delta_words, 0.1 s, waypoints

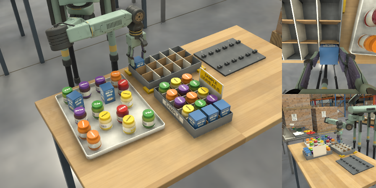R -56 924 1412, 0 100 0, -84 0 -54, 57. Base. Camera 1009, -3 63 78, 100 4 0

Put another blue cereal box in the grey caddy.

R left 2 up 19 near 2 tipaway 0 B500500500
